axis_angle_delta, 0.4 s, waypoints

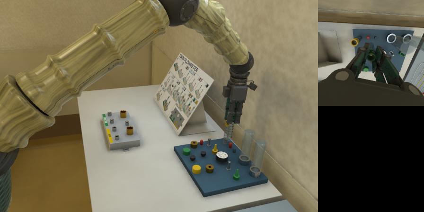R 899 -418 176, 0 0 -100, -75 -66 0, 18. Base. Camera -102 -822 743, 71 54 -45, 62 -78 3

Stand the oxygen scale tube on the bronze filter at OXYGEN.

position: -2.8 14.2 0.8; rotation: -0.08 0.01 -1.00 0.6; gripper: 1.4
base: 0.0 0.0 0.0
